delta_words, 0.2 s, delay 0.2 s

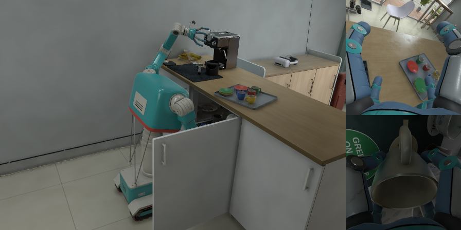R 536 1064 1851, 52 82 24, 84 -43 -32, 71, tips 0 -41 123, 41 0 123, 0 43 123, -42 0 123. L 247 439 2260, 97 25 -4, 23 -95 -23, 120, tips 0 67 123, 66 0 123, 0 -66 123, -67 0 123. Base. Camera 1618, 1 43 90, 100 -3 0

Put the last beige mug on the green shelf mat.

R up 1 tipaway 0 close 15t500513497i479504495m501478495r520504496 L left 2 up 1 tipaway 0 open 1t500500500i500500500m500500500r500500500 B500499511
